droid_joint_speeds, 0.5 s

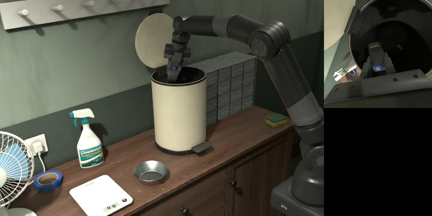R joints 52 23 -39 77 18 68 -143, 177 -634 363, 6 -29 -96, -78 58 -23, 32. Camera 1051 482 842, -53 -74 -42, -80 60 -5

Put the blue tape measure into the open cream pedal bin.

[0.10, 0.27, 0.08, 0.12, 0.14, -0.01, -0.10, 1.00]
